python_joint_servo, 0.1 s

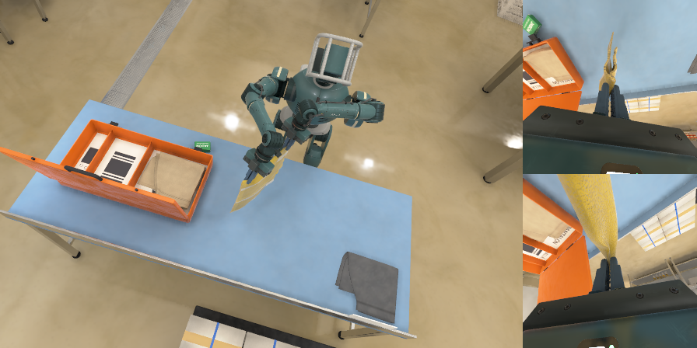R joints 123 13 -110 46 -83 89 -124, 652 -196 467, 42 -23 -88, 47 88 0, 4. L joints 137 0 -104 70 130 -83 38, 443 -83 470, 23 -14 -96, 48 88 -1, 6. Torso joints 427. Base. Camera 1257 -141 1599, -50 -1 -87, -26 96 14
right.servo_j([2.151, 0.233, -1.915, 0.804, -1.453, 1.558, -2.163])
right.gripper.move(0.004)
left.servo_j([2.398, 0.008, -1.819, 1.228, 2.265, -1.446, 0.661])
left.gripper.move(0.006)
torso.move(0.427)
base.move(0.000, 0.000, 0.000)

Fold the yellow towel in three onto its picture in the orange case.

right.servo_j([2.149, 0.248, -1.919, 0.836, -1.454, 1.546, -2.152])
right.gripper.move(0.002)
left.servo_j([2.394, 0.013, -1.823, 1.249, 2.261, -1.430, 0.670])
left.gripper.move(0.007)
torso.move(0.449)
